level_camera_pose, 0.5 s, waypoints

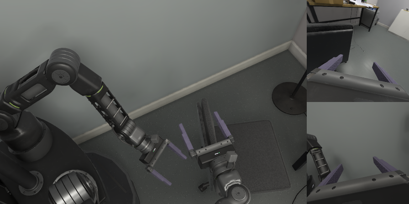R 80 950 452, -33 7 94, 94 2 33, 110. L -2 1232 386, 68 60 -42, -52 0 -85, 109. Camera 1859, -6 87 49, 100 7 0
R520737363467507594594502533110 L500808346568560458448500415109

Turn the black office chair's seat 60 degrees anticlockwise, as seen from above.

done
